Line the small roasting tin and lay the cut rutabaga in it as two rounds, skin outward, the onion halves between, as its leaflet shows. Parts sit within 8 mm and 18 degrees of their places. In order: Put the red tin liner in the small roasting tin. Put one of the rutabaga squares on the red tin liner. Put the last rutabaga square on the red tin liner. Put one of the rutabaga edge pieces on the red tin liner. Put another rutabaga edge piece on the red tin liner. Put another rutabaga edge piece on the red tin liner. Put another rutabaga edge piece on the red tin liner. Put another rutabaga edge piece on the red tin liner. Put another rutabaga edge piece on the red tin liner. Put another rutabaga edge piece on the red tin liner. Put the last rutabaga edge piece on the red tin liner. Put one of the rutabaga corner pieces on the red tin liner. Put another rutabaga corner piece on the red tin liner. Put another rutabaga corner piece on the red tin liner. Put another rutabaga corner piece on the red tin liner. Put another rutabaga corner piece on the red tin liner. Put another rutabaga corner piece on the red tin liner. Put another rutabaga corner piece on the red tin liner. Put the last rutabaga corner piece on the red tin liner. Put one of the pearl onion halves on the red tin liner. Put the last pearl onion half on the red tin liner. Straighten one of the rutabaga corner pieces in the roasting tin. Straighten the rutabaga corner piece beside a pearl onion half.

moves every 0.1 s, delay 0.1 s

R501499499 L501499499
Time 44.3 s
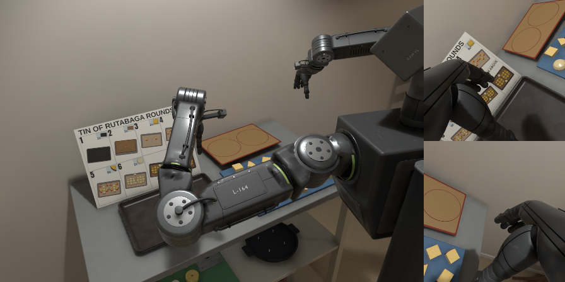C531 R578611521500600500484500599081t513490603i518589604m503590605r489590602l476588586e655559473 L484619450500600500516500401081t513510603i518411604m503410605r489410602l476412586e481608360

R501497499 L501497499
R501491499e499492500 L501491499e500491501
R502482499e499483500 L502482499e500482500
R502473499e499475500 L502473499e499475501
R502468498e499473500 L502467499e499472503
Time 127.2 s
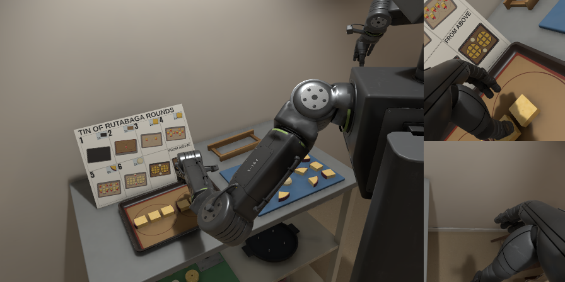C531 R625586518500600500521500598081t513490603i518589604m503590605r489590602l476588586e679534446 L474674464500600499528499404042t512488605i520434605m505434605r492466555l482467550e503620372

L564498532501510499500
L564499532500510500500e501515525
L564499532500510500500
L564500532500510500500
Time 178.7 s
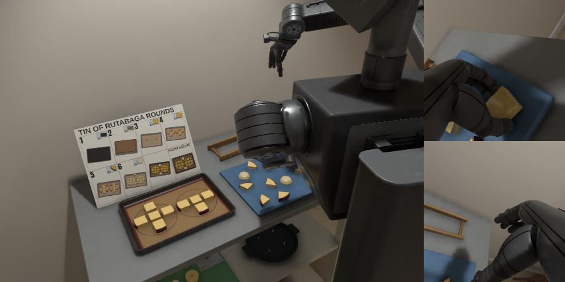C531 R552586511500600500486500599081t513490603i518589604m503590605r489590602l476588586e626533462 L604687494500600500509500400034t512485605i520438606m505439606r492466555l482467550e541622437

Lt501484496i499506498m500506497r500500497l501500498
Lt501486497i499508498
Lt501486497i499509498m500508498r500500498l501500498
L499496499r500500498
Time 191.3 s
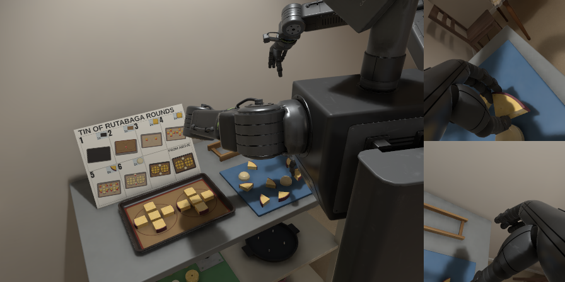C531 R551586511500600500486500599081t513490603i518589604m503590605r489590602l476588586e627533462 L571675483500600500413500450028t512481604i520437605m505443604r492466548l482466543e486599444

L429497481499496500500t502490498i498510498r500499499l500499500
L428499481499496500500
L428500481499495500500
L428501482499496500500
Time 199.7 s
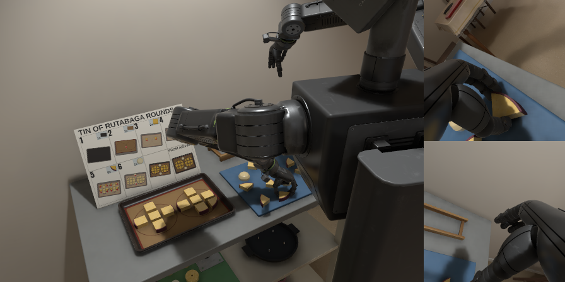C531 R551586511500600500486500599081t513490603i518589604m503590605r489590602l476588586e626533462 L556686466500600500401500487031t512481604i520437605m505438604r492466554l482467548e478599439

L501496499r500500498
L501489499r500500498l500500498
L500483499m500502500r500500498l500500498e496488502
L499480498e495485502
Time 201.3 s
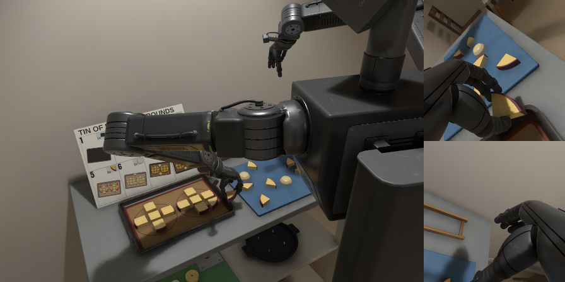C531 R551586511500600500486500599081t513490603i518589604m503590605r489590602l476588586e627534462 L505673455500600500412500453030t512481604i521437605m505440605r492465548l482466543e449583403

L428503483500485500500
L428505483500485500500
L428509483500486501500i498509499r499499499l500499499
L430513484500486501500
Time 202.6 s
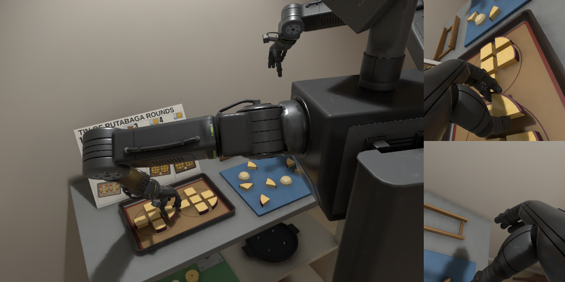C531 R551586511500600500486500599081t513490603i518589604m503590605r489590602l476588586e627534462 L457681444500600500432499426030t512481604i520437606m504440605r491464547l482465542e445581380

L501514500501503500500
L501519500
L501519500
L501513500
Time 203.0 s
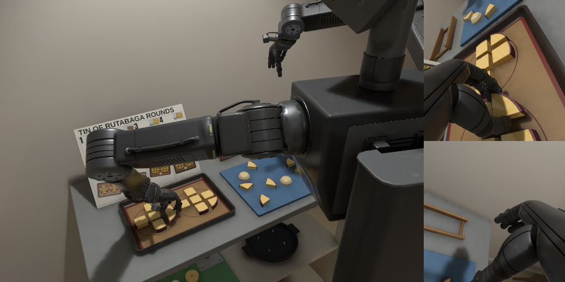C531 R551586511500600500486500599081t513490603i518589604m503590605r489590602l476588586e627534462 L457685444500600500431500428030t512481604i520437606m504440605r491464547l482465542e445583383

hold
L502501499
hold
hold
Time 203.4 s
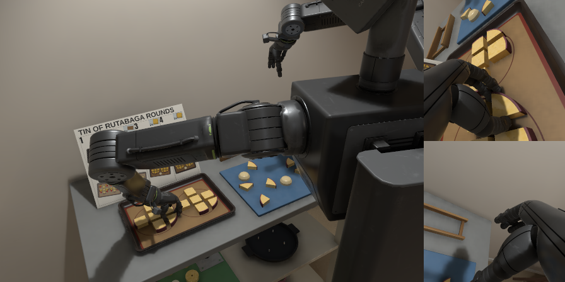C531 R551586511500600500486500599081t513490603i518589604m503590605r489590602l476588586e627534462 L457688445500600500430500428030t512481604i520437606m504440605r491464547l482465542e446585385

hold
Lt501494499i499505499m501501500
L501498499t501500500i500501500m500501500
Lt500501500i500499500m500499500
L501497499t500502500i500498500m500498500
L501493500t500502500i500498500m500497500
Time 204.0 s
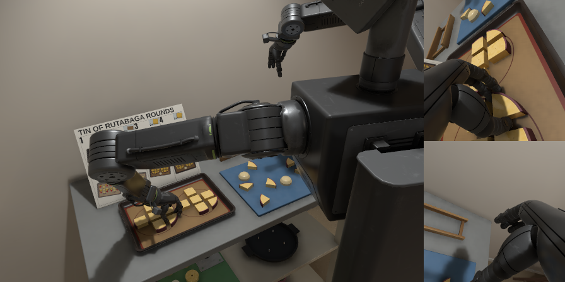C531 R551586511500600500486500599081t513490603i518589604m503590605r489590602l476588586e627534462 L457688444500600500430500428032t513483604i520436606m504440605r491464547l482465542e446585384

L501487500i500498500m500497500
L502481500
L504478502t500501500r500500501l500500501
L514476511500497500500t500501500i499501500r500501503l500501503
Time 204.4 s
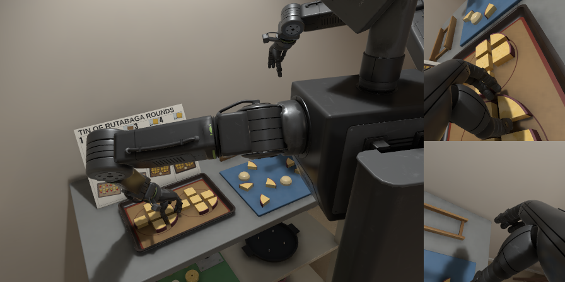C531 R551586511500600500486500599081t513490603i518589604m503590605r489590602l476588586e627534462 L457684445500600500430500428037t513485604i521434606m504437605r491464547l482465542e445583383

L525476523500494500500m501499500r500502506l501502505
L538479535499490500500t500501500l500501503
L547484544499486500500r500500503l501502503
L553488548500484499500r500499503l501501502
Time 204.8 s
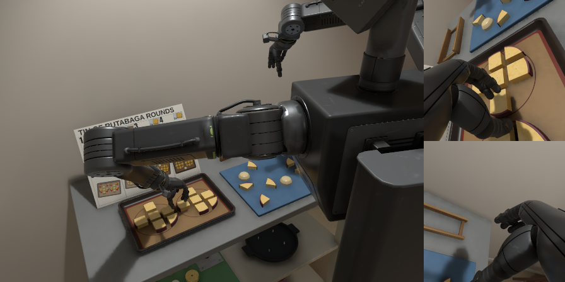C531 R551586511500600500486500599081t513490603i518589604m503590605r489590602l476588586e627534462 L463677450499600500434499425038t513485604i520435606m505436605r491466552l482466547e445581382

L554490550501483499500r500500502l501501502e506508542
L555492550501484499500e509515543
L556494551501483500500r500500501l500500501e512522542
L556496551501483500500l500500501e516528542
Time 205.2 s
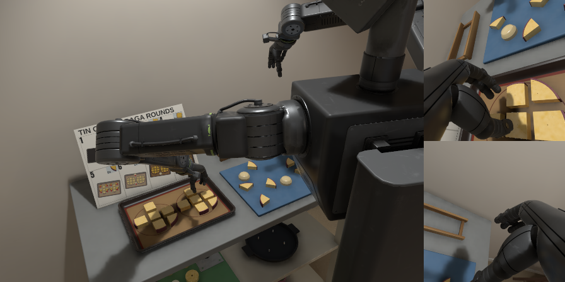C531 R551586511500600500486500599081t513490603i518589604m503590605r489590602l476588586e627533462 L480674467500600498449499414038t513486604i520435606m505436605r491466554l482468549e446583394

L556498552502482500500e521531545
L555499552502482500500r500500501e527532548
L555501551501483500500
L555502551501483500500
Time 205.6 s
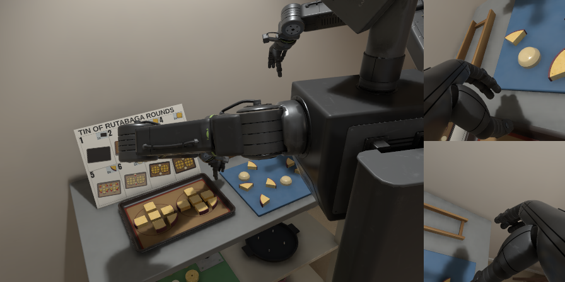C531 R551586511500600500486500599081t513490603i518589604m503590605r489590602l476588586e627534462 L500674486500600499468499405038t513486604i520435606m505436605r491466555l482468550e453593409

L555503550501483500500
L555505549501483501500
L554507548501484501500e556524548
L547507542500486501500
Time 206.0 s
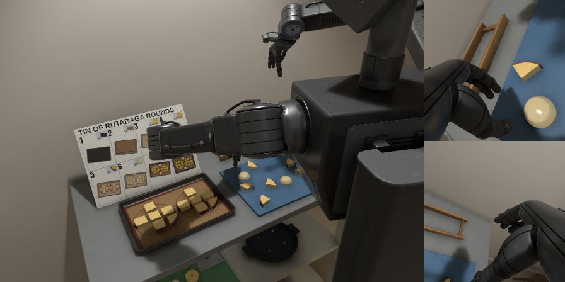C531 R551586511500600500486500599081t513490603i518589604m503590605r489590602l476588586e626533462 L516675501501600499483500401038t513486604i520435606m505436605r491466556l482468550e466602425

L539507533500488500500
L525504521
hold
hold
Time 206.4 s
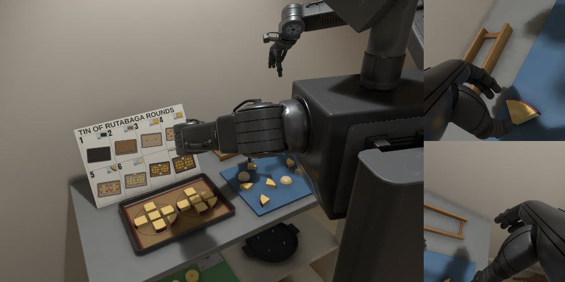C531 R551586511500600500486500599081t513490603i518589604m503590605r489590602l476588586e626533462 L530677514501600499498499400038t513486604i520435606m505436605r491466556l482468550e481607437

hold
hold
hold
L500510499500499501500t500504500i500497499m500496500
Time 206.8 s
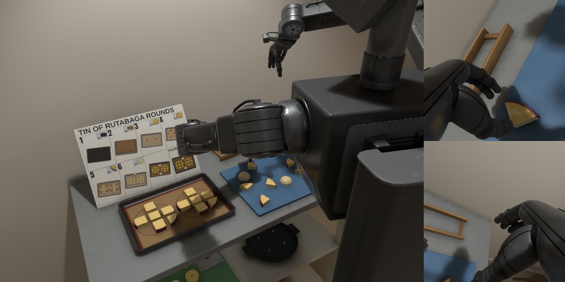C531 R551586511500600500486500599081t513490603i518589604m503590605r489590602l476588586e627533462 L530677515501600500498500400038t513486604i520435606m505436605r491466556l482468550e482608437

L500520498
L500526498i500497500
L500523498501500501500
L500516498
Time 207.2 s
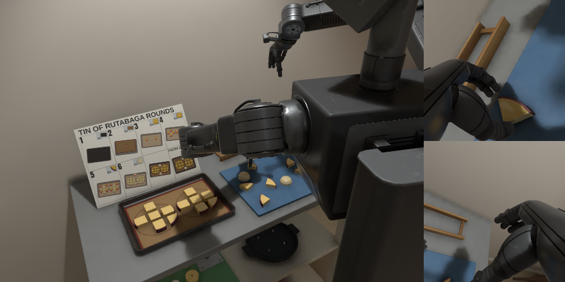C531 R551586511500600500486500599081t513490603i518589604m503590605r489590602l476588586e627533462 L530683515500600499499499400045t512489604i520432605m505432605r491466556l482468550e484610437

hold
L500502499
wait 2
Lt500494500i500505500m500505500
Lt500488500i500511500m500511500
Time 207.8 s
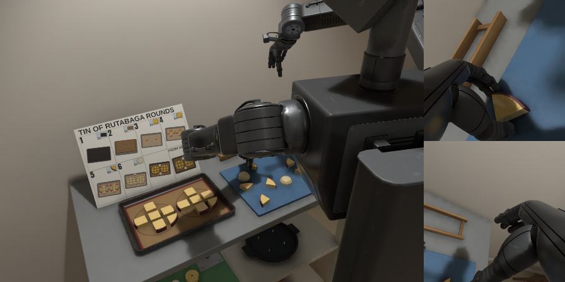C531 R551586511500600500486500599081t513490603i518589604m503590605r489590602l476588586e627533462 L530686515499600500499500400045t512490604i520431605m505432605r491466556l482468550e486612437

Li500512500m500512500
Lt500496500i500501500m500501500r500500499
Lt501492498i499502498m500498499r500500498l500499498
Lt502488497i499504498m500498499l501500498
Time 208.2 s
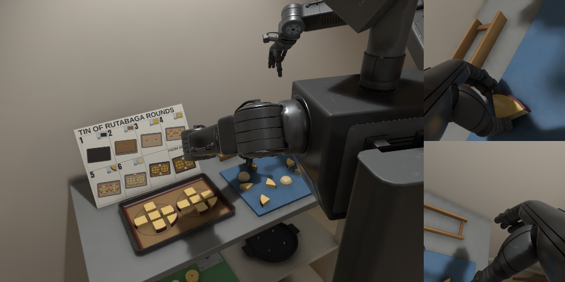C531 R551586511500600500486500599081t513490603i518589604m503590605r489590602l476588586e627533462 L530686515499600500499500400031t512484605i520438606m505441605r491466555l482468550e486612437

Lt501490498i499506499m500501499r500500498
Lt501491498i499510499m500505499r500500498l501499498
L501495499r500500498l501500498
L501489499r500500498
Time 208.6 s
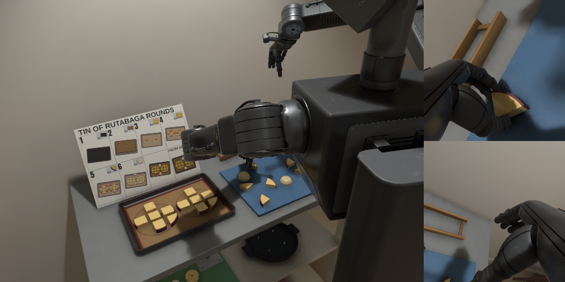C531 R551586511500600500486500599081t513490603i518589604m503590605r489590602l476588586e627533462 L530686515499600500499500400030t513480604i520436605m505439604r491466553l483467548e486612437

L500483499t501490498i499510498m500502500r500500498l500500498
L499480498
L492478493500498500500r500500498l500500498e486488499
L480477486500494499500
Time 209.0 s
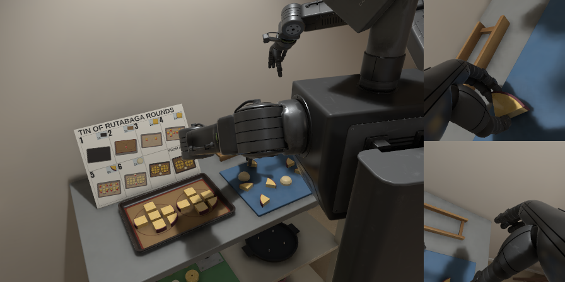C531 R551586511500600500486500599081t513490603i518589604m503590605r489590602l476588586e627533462 L530682515499600500499500400029t512481604i520437605m505442604r492466551l482467545e484611437

L466479477500488499500r500499498l500499499
L455482470500482499500
L447487464500478499500
L442492461499476500500e464492466
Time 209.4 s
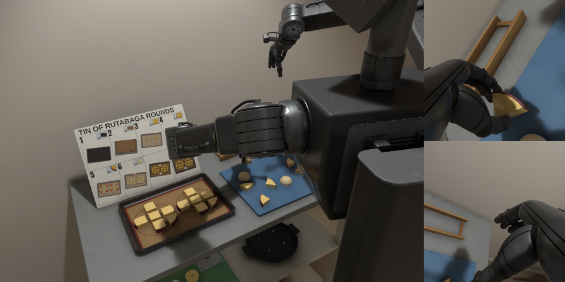C531 R551586511500600500486500599081t513490603i518589604m503590605r489590602l476588586e627533462 L523676510500600501507501400029t512481604i520437605m505442604r492466549l482466544e475607431

L439496460499475500500r500499499l500499499e466490465
L438500459499475500500e469490464
L438505459500475500500e473492463
L439512459500476501500e478494465
